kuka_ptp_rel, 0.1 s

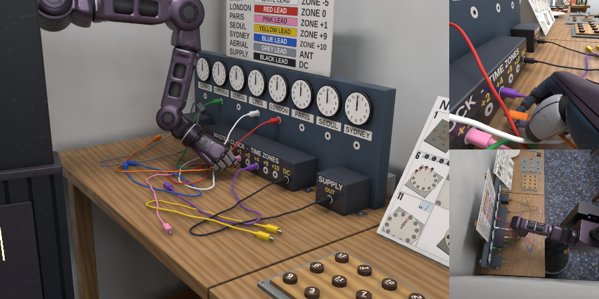R joints -26 91 -71 108 27 -65 -106, -32 -567 28, 14 -66 -74, -98 -20 0, 2, tips 13 29 104, 15 49 105, 5 38 53, -9 35 48, -18 34 43. Torso joints 722. Base. Camera -1236 -51 492, 88 -36 -31, -38 -93 0

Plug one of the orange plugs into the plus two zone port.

PTP_REL {A1 0.36, A2 0.84, A3 0.44, A4 -1.25, A5 3.37, A6 2.61, A7 -2.90}
GRIP(0.0)
SET_thumb({thumb_x -1.5, thumb_y -1.0, thumb_z 0.1})
SET_little({little_x -0.4, little_y 0.9, little_z 0.1})
